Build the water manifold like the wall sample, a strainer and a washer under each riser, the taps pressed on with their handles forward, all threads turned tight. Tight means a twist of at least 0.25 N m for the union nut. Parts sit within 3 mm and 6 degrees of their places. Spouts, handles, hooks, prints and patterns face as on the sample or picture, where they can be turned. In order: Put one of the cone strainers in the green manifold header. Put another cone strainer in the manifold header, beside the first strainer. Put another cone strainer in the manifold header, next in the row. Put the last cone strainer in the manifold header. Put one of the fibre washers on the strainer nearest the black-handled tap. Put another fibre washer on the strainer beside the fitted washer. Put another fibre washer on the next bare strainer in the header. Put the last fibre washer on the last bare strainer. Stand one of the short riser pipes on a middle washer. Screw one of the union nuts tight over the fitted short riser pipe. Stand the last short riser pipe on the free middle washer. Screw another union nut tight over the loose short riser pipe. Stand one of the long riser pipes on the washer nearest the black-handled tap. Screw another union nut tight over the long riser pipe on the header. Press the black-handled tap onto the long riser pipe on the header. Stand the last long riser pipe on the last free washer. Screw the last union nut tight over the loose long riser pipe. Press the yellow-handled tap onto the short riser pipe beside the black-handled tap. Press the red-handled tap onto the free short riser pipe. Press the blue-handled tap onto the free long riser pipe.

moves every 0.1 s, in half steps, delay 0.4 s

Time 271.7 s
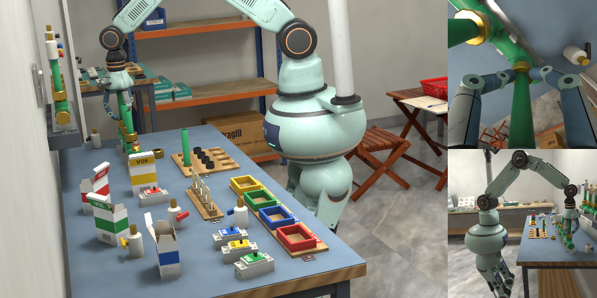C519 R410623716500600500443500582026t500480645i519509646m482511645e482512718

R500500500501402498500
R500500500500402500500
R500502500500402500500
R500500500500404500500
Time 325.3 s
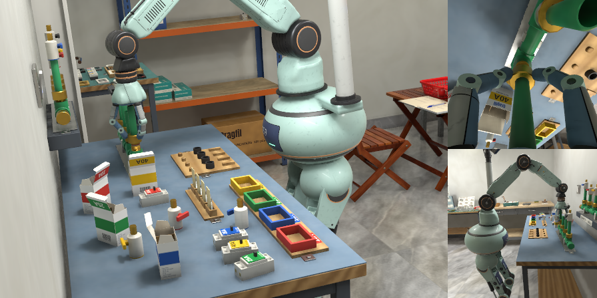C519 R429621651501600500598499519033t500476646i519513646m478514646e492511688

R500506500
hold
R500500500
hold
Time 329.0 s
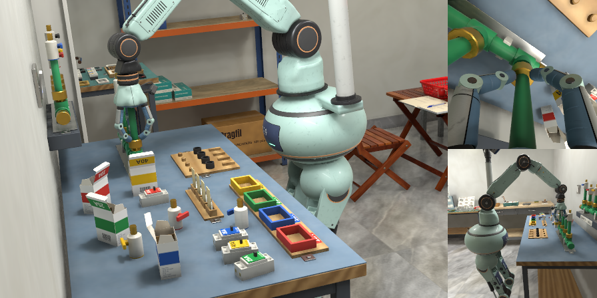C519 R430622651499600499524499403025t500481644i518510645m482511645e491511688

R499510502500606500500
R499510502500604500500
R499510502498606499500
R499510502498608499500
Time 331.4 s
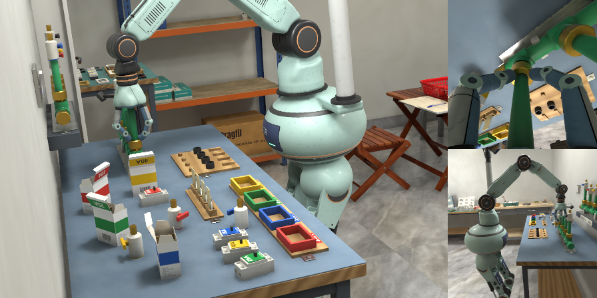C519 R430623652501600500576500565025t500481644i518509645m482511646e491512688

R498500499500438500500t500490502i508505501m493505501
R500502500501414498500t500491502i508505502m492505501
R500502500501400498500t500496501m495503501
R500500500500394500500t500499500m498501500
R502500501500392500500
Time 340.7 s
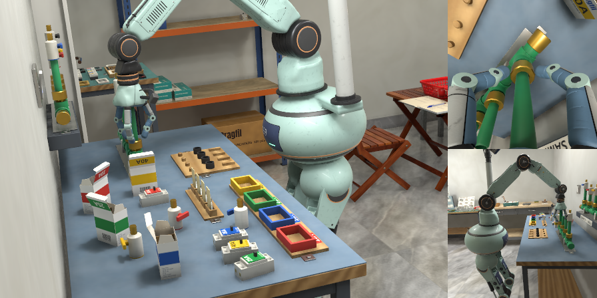C519 R429622652499600500415499447043t500471646i526515647m475515647e492511688

R500500500502392501500
R500500500500394500500
R500500500500394500500
R500500500500394500500
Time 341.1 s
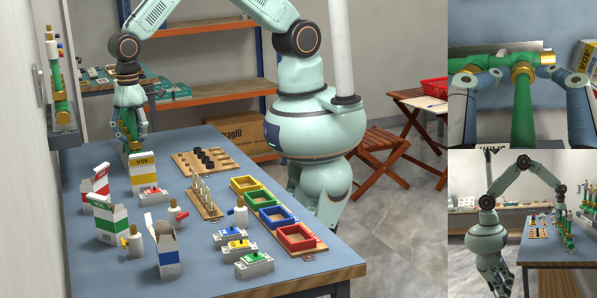C519 R430623652500600499481499402043t500471646i526515647m475515647e491511688

R500500500502392501500
R500500500502390501500
R500500500500390500500
R498500499500396500500
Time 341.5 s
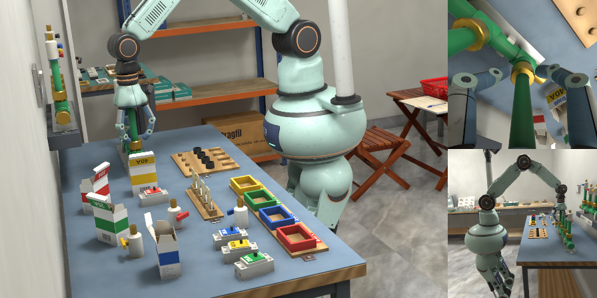C519 R430622652500600499557499418043t500471646i526515647m475515647e491511688

R498500499500406500500
R500500500500424500500
R500500500500456500500
R500500500500484500500
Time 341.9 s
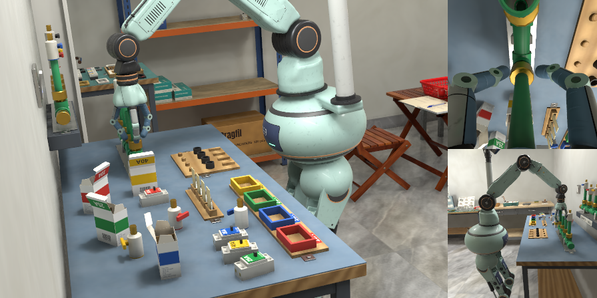C519 R430623652501600499599499486043t500471646i526515647m475515647e491511688

hold
hold
R500504500500502500500t500504500i495497500m505497500
R500508500500504500500
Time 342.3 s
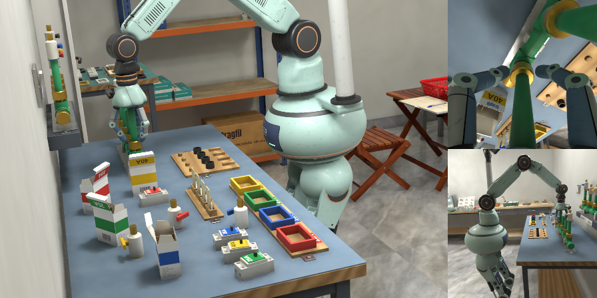C519 R429623652501600500595499532043t500471646i526515647m475515647e491511688

Rt500504500i495497500m505497500
R500504500500508500500t500504500i495497500m502499500
R500506500500532500500t500504501i495497500m500500499
R500506500500562500500t500501499i497499498m504497498
R500506500500588500500t500504498i492497496m509494496
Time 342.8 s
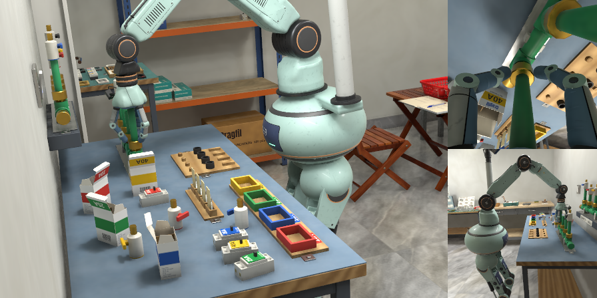C519 R429623652501600500595499531036t500474646i522513647m478513647e491512688

R500506500500602500500
R500506500500608500500m506495498
R498506499500610500500t500503499i493497498m507495498
R498506501500610500500t500504499i492497497m508495497
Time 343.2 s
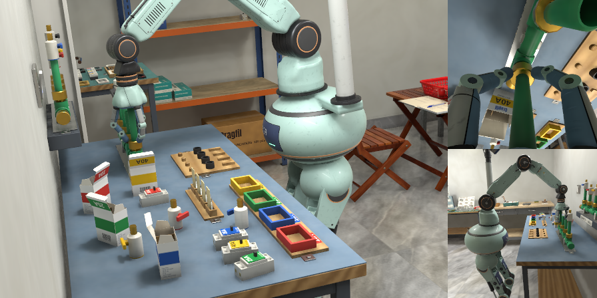C519 R429623652501600499600499507032t500476647i520511647m479513646e491512688

R498506501500608500500i491496496m509494496
R499506502500606500500t500503499i490496496m510493496
R499506502500608500500t500504498i489495495m511492495
R499506502500608500500t500505498i488495495m512492494
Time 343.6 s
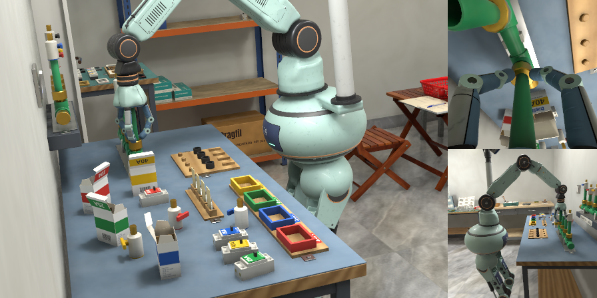C519 R430623651500600499575499434026t500480645i518509645m482512646e491511688

R499506502500610500500i487495494
R499506502500610500500
R499506502500608500500
R499506504500608500500
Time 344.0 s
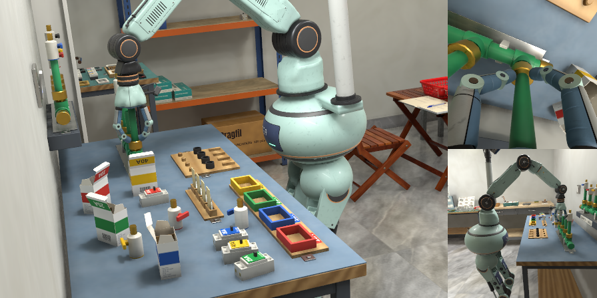C519 R430623651499600499504499400025t500481645i519509646m482512646e491511688

R499506502500610500500
R501506502500608500500
R501506502500610500500
R501506502500608500500
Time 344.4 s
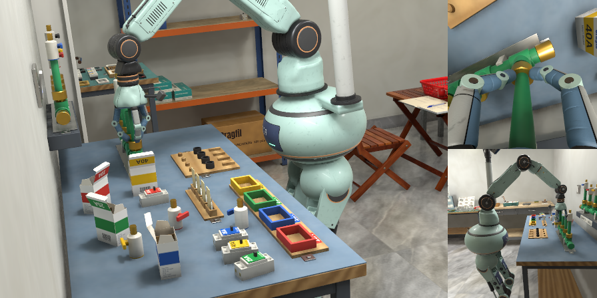C519 R429623651499600500430499428025t500481645i519508646m483512646e491511688

R501506502500608500500
R501506502500610500500
R501506502500610500500
R501506502500610500500
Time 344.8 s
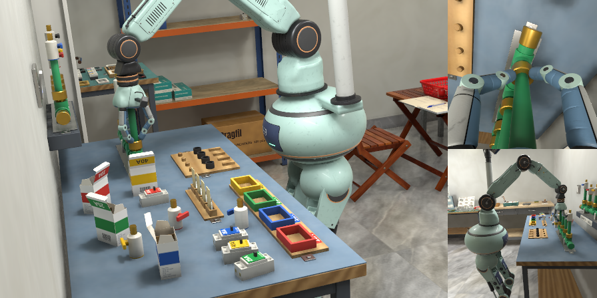C519 R429623651499600501400499503025t500481645i519508646m483512646e491511688

R500506500500610500500
R500506500500610500500
R500506500500610500500
R500506500500610500500
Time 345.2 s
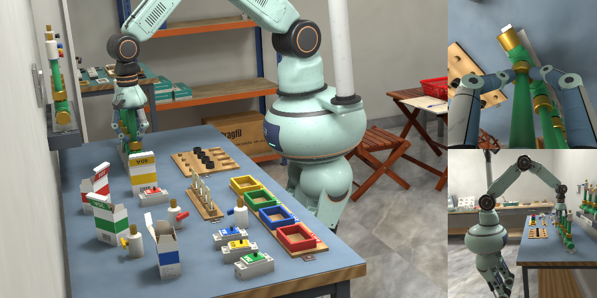C519 R429623652500600501433499575025t500481645i519508646m483512646e491512687

R500506500500608500500
R500504500500596500500
R500504500500578500500
R500504500500548500500
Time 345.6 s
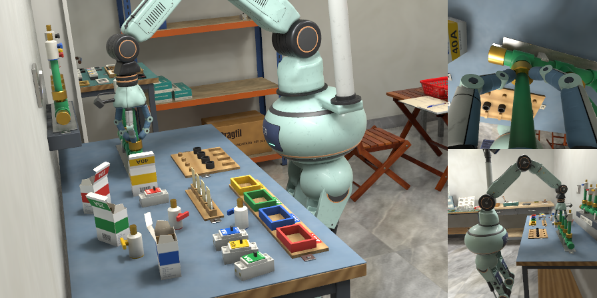C519 R429623652501600500508500600025t500481645i519508646m483512646e491512688

hold
hold
hold
R498500499m511492494
